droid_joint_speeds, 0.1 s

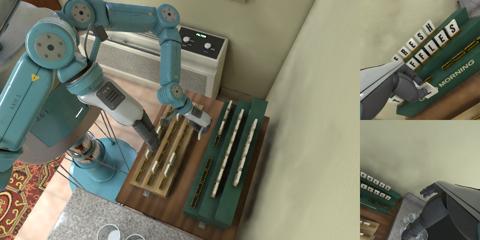R joints 116 -3 -60 70 65 -113 64, 466 38 636, 0 0 -100, 100 0 0, 96, tips 15 -12 123, 21 106 124, 4 106 125. L joints 50 58 -74 112 17 -70 85, 485 305 174, 11 4 -99, -94 -32 -12, 0, tips 15 -36 124, 18 -54 126, 6 -44 63. Torso joints 421. Base. Camera 699 -92 1148, -28 35 -89, 80 60 -2

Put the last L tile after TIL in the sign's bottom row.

[0.00, 0.00, 0.00, 0.01, 0.00, 0.00, 0.00, 0.00, 0.000, 0.000, 0.000, 0.000, 0.000, 0.000, 0.000, 0.000, 0.000, 0.16, -0.21, 0.09, -0.66, 0.24, 0.33, -0.39, 1.00, 0.000, 0.000, 0.000, 0.000, 0.000, 0.000, 0.000, 0.000, 0.000, 0.000, 0.000, 0.000, 0.00]
